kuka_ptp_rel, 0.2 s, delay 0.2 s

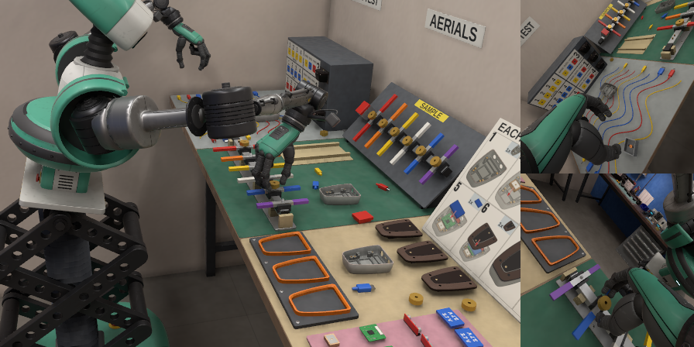R joints 123 39 -112 89 122 -114 -152, 466 -220 74, -1 1 -100, -94 -34 0, 33, tips 15 23 124, 24 71 125, 6 71 125, -10 40 66, -21 39 60. L joints 117 108 -79 105 109 -81 -27, 399 499 174, 0 1 -100, -90 43 0, 50, tips 15 -14 125, 24 -79 125, 7 -80 125, -10 -40 66, -21 -39 59. Torso joints 157. Base. Camera 64 -1384 670, 27 86 -42, 96 -28 4

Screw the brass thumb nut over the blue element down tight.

R: PTP_REL {A1 -0.27, A2 0.51, A3 0.20, A4 -0.61, A5 1.23, A6 0.49, A7 2.75}
R: GRIP(20.1)
R: SET_thumb({thumb_x 1.1, thumb_y -3.0, thumb_z 0.1})
R: SET_index({index_x 0.1, index_y 3.8, index_z 0.1})
R: SET_middle({middle_x 0.0, middle_y 4.3, middle_z 0.1})
L: GRIP(49.9)
